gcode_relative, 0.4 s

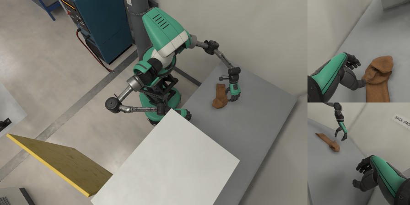R 449 -232 966, 30 22 -93, 75 55 37, 32, tips 15 23 124, 21 70 125, 4 70 125, -13 71 122, -27 72 109. L 616 147 892, 1 -1 -100, -83 56 -2, 47, tips 15 -17 124, 21 -78 126, 4 -79 125, -13 -80 122, -28 -82 109. Base. Camera 539 -602 1993, -30 28 -91, 76 65 -5

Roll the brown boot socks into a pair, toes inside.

T1 G91 G1 X0.0 Y0.0 Z0.0 A0.0 B0.0 C0.0 S31.9
T2 G91 G1 X4.3 Y8.5 Z-32.5 A-0.5 B-0.6 C5.8 S50.0
